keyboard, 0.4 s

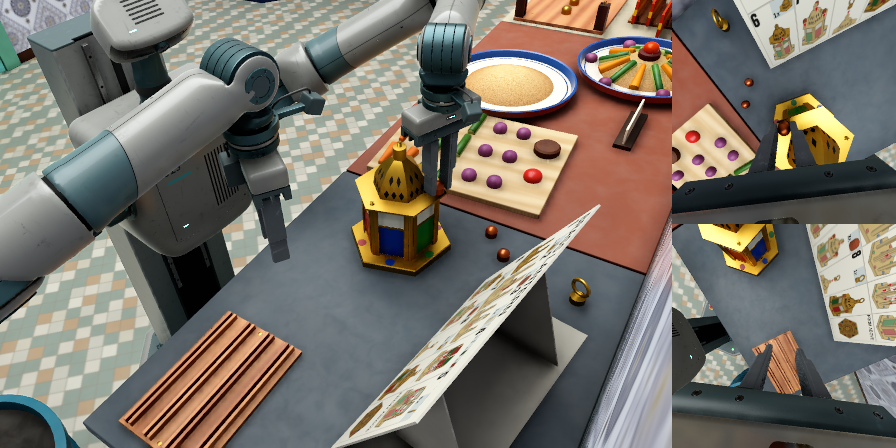R -132 554 584, 0 100 0, 35 0 -94, 42. L 132 644 801, 0 100 0, -86 0 -50, 23. Base. Camera 794, -5 67 74, 100 8 0

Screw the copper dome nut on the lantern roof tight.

L> f1 s1 q44 z15
